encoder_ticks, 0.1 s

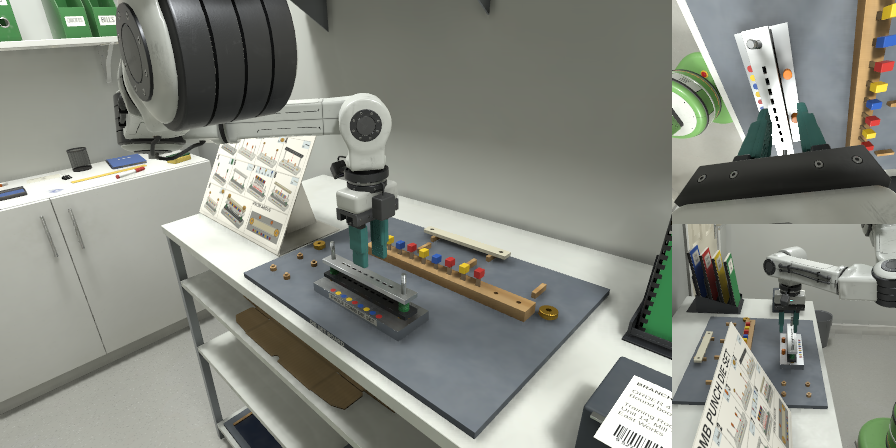R joints -88 77 102 127 -72 -89 50, 612 121 108, 0 0 -100, 100 -1 0, 35. Torso joints 485. Base. Camera 169 -333 443, 58 71 -40, 75 -66 -7
1052,2919,3211,3489,1228,1041,2612,35,485,0,0,2048

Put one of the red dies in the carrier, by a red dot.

1109,2918,3181,3403,1211,1041,2644,34,485,0,0,2048
